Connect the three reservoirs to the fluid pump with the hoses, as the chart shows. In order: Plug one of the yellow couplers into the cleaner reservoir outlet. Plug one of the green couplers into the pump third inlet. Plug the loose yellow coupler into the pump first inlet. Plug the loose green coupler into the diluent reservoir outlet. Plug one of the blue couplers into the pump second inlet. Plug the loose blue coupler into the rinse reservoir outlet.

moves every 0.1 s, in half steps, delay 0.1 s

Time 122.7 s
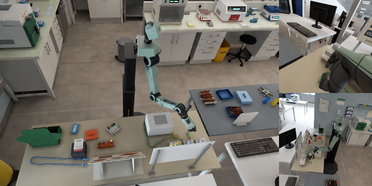C548 R643864468527595517550501413011t522535629i524578631m508552590r487548580e561846546

R502498494499466504500
R505498494498466506500
R505498494498466506500
R504500495499464504500
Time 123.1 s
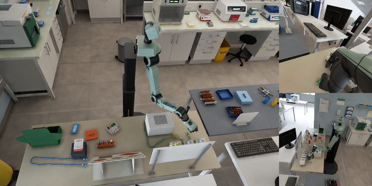C548 R643863467517596521571503430011t523535629i524578631m508552590r487548580e564843539

R502502494499464504500
R502504494496466505500
R503504492498466503500
R505508494499464502500
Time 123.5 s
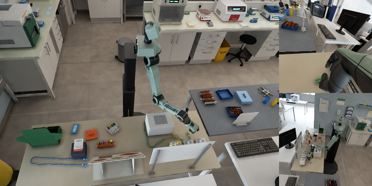C548 R643864466507597523587505452011t523535629i524578631m508552590r487548580e567839532

R503512492497464500500
R501514491496466499500
R501518491496466499500
R504522491498464499500
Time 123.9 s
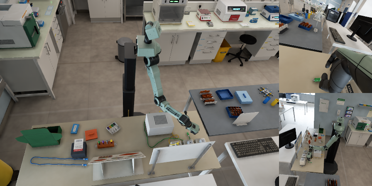C548 R644867464501598522597504477011t523535629i524578631m508552590r487548580e570835525

R504526488500464497500
R503530490499466494500
R503530490499468494500
R501530491500472497500
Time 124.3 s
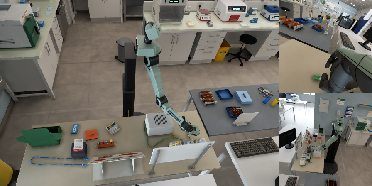C548 R644874462497598521600502505011t523535629i524578631m508552590r487548580e573830518

R500532493500478497500
R501532496500488497500
R501528498
R500514500
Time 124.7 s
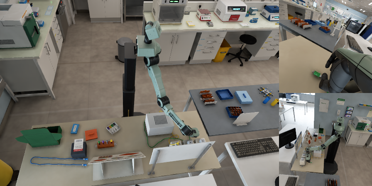C548 R644881460496598521598500519011t523535629i524578631m508552590r487548580e575825513

hold
hold
R500500500
hold
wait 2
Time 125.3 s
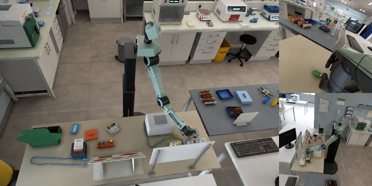C548 R644882460496598520598500518011t523535629i524578631m508552590r487548580e575825513

R497510510
R496524522500498500500
R497534525500496500500
R495538521
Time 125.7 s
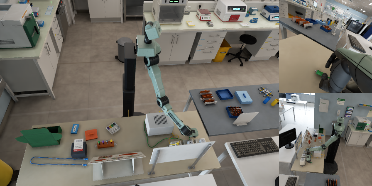C548 R644885463496598520598500519011t523535629i524578631m508552590r487548580e575826515

R496536512
R499532504t500502500i500498500
R500524500t500505500i501495500
R500516500
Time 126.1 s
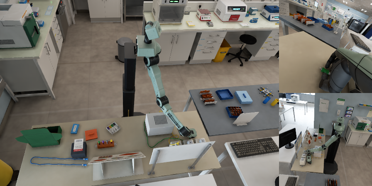C548 R643893465496598520598500520010t523536629i524577631m508552590r487548580e574828516

R500508500i501495500
Ri500495500
Ri499500500
Rt500498499i500499499m500500499
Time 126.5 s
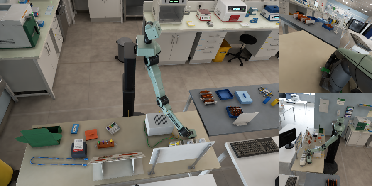C548 R643894465496598520598500520003t523539629i524571631m508552590r487548580e574827516

Rt500501499i501497498m500500497r500500497
Rt500503498i501495497m500499496r500500496
Ri501496498m500500496
Rt500505499i501495499m500500496r500500496
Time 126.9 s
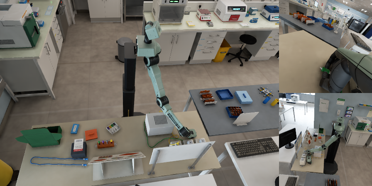C548 R643894465496598520598500520003t523539627i525570629m508552587r487548577e574828516

Rt500504499m500500496
Ri500495499m500500496r500500497
Rt500505499m500500496r500501497
R499500502t500507498i501493497m500500496r500501497
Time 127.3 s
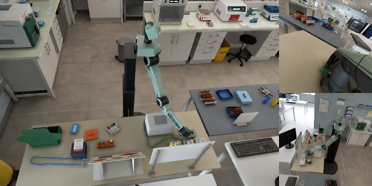C548 R643894465496598520598500520002t523539627i525569630m508552582r487548573e574828516

R499482504t501513495i502488494m500501497r500501497
R499460504t502515493i503486492m500501498r500501498
R498438499493504500500t502513494i503488493m500501498r500501498
R497426490487510498500t502515493i503485492m500501498r500501498
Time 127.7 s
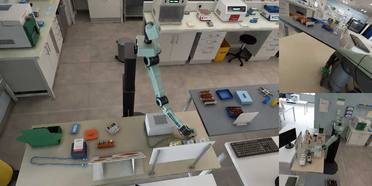C548 R643888465496598519598500519001t522541627i525569630m508553578r487550570e574829517

R497426483481514496500t502517492i502483491r500501498
R499428474474518496500
R498434472471520496500t503517492
R498440472472520497500i501484490
